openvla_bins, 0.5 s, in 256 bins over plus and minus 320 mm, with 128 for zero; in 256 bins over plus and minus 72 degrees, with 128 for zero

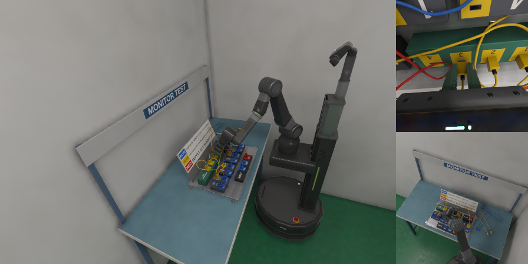R 115 157 1310, -33 65 68, -45 52 -72, 17. Base. Camera 920, -13 -84 -52

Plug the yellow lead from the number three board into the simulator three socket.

128 131 130 128 128 128 0 128 128 128
